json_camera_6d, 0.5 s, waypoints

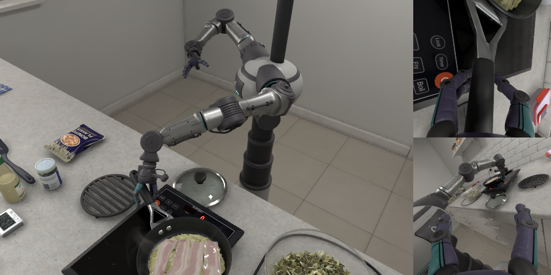R -43 -263 1284, 10 66 -74, -91 36 20, 83, tips 0 -50 96, 8 49 97, -8 49 97. L -170 180 904, -13 99 4, -63 -5 -77, 22, tips 0 20 97, 8 -13 97, -8 -13 97. Camera 797, 1 -79 -61
{"right": {"position": [-0.043, -0.263, 1.284], "rotation": [-0.395, -0.659, -0.640, -0.914, 0.356, 0.197], "gripper": 0.083, "thumb": [0.000, -0.050, 0.096], "index": [0.008, 0.049, 0.097], "middle": [-0.008, 0.049, 0.097]}, "left": {"position": [-0.170, 0.180, 0.904], "rotation": [0.764, 0.126, -0.633, -0.632, -0.055, -0.773], "gripper": 0.022, "thumb": [0.000, 0.020, 0.097], "index": [0.008, -0.013, 0.097], "middle": [-0.008, -0.013, 0.097]}}

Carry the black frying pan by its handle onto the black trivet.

{"right": {"position": [-0.043, -0.263, 1.284], "rotation": [-0.394, -0.659, -0.640, -0.914, 0.356, 0.196], "gripper": 0.083, "thumb": [0.000, -0.050, 0.096], "index": [0.008, 0.049, 0.097], "middle": [-0.008, 0.049, 0.097]}, "left": {"position": [-0.171, 0.182, 0.904], "rotation": [0.764, 0.126, -0.633, -0.632, -0.055, -0.773], "gripper": 0.013, "thumb": [0.000, 0.013, 0.096], "index": [0.008, -0.011, 0.097], "middle": [-0.008, -0.011, 0.097]}}
